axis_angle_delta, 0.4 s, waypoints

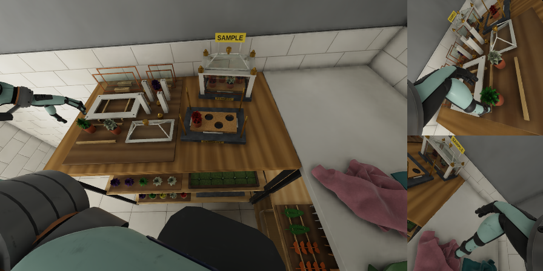R 427 -299 288, 0 0 -100, 98 20 0, 81, tips 13 -10 103, 18 89 104, 3 90 105. L 319 648 111, 0 0 -100, -86 50 0, 57, tips 12 -4 105, 20 -74 105, 5 -74 105. Base. Head 20 47. Camera 154 28 493, 50 23 -83, 34 -94 -6

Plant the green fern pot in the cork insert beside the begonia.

right position: 0.0 0.0 0.0; rotation: 0.99 0.13 0.09 0.1; thumb: 0.0 0.0 0.0; index: 0.0 0.0 0.0
left position: -0.1 0.0 -3.7; rotation: -0.05 0.98 -0.18 0.1; gripper: 5.8; thumb: 0.0 -0.1 0.0; index: 0.0 0.1 0.0; middle: 0.0 -0.1 0.1
head: -0.1 0.0
